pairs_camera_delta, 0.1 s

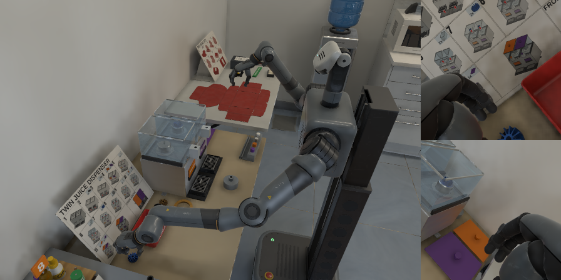R 157 -304 1670, -9 80 59, -99 -11 -1, 48, tips 17 14 124, 27 79 125, 6 79 125, -13 40 67. L -308 429 1206, -6 80 59, 96 22 -20, 52, tips 17 -13 123, 27 -81 125, 6 -81 125, -13 -40 67. Base. Camera 1115, 1 -81 -59

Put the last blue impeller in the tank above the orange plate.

R: grip=+1 thumb thumb_x=+0 thumb_y=-1 thumb_z=+0 index index_x=+0 index_y=+0 index_z=+0 middle middle_x=+0 middle_y=+0 middle_z=+0 ring ring_x=+0 ring_y=+0 ring_z=+0 | L: position x=+0 y=+13 z=+10 rotation rx=+0.5 ry=+0.1 rz=-0.1 grip=+1 thumb thumb_x=+0 thumb_y=+0 thumb_z=+0 index index_x=+0 index_y=+0 index_z=+0 middle middle_x=+0 middle_y=+0 middle_z=+0 ring ring_x=+0 ring_y=+0 ring_z=-1 | base forward=+0 left=+0 turn_left=+0.0
